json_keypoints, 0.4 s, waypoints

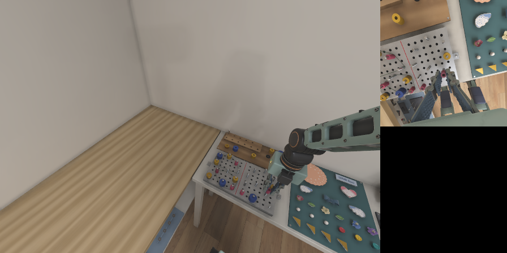R 398 93 69, 0 0 -100, 11 -99 0, 15. Base. Camera -13 185 647, 60 45 -66, 60 -80 0
{"arm": {"points": [398.0, 92.6, 189.5, 396.4, 110.6, 69.6, 400.3, 75.8, 69.4]}, "base": [0.0, 0.0, 0.000]}

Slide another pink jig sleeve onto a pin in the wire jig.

{"arm": {"points": [397.9, 92.7, 178.4, 396.7, 107.7, 58.4, 399.9, 78.8, 58.3]}, "base": [0.1, 0.1, 0.000]}
